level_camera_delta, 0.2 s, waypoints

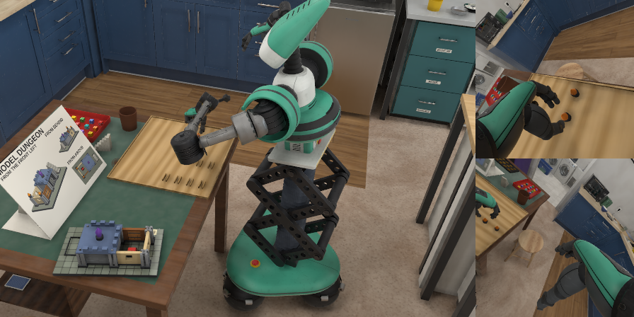R 123 940 1955, -1 100 0, -97 -1 24, 96, tips 15 -12 123, 21 106 124, 4 106 125, -13 107 122, -28 104 102. L -127 1191 1692, -1 100 -1, 60 0 -80, 34, tips 14 -22 124, 24 -71 125, 6 -71 125, -10 -40 66, -21 -39 59. Base. Camera 1255, 2 62 78, 100 -4 0

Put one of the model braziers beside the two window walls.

R500500500t500500500i500500500r500500500 L500512497500500500500t500500500i500499500r500500500l500499499 B500500500
